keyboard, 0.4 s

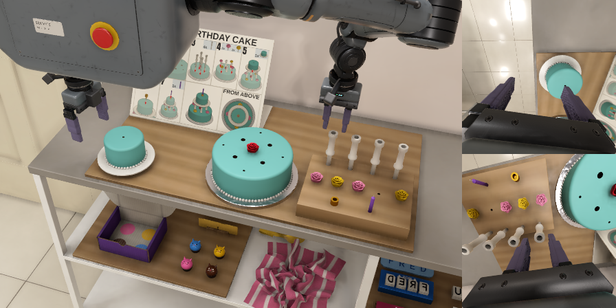R 277 858 1122, 0 100 0, -95 0 30, 38. L -358 869 1124, 4 100 -2, 48 0 88, 94. Base. Camera 1054, 1 65 76, 100 -1 0

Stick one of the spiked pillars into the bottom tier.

R> f11 w1
